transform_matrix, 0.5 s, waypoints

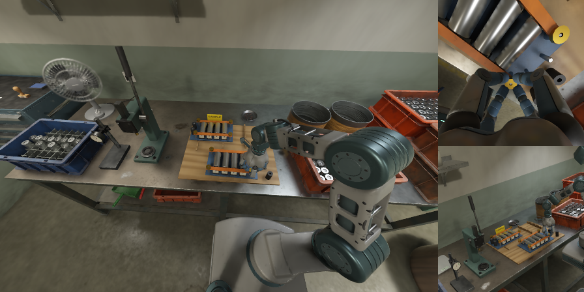R 407 35 899, 1 0 -100, -9 -100 0, 19, tips 0 -19 157, 18 0 157, 0 19 158, -20 0 157. Base. Head 4 50. Camera 17 169 1543, 64 5 -77, 8 -100 0
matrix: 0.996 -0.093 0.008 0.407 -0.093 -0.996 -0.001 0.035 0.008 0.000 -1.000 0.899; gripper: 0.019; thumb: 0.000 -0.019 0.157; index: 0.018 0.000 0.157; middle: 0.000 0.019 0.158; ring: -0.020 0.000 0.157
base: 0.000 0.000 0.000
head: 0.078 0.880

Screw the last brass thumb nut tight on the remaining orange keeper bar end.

matrix: 0.999 -0.054 0.001 0.406 -0.054 -0.999 -0.001 0.035 0.001 0.001 -1.000 0.900; gripper: 0.026; thumb: 0.000 -0.024 0.157; index: 0.023 0.000 0.157; middle: 0.000 0.024 0.158; ring: -0.024 0.000 0.157
